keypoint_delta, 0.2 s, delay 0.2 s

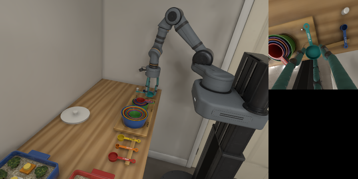R 161 526 1015, 1 100 0, -27 1 96, 59. Base. Camera 608, 4 45 89, 100 -9 0

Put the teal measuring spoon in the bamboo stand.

R500500495499501505501501496
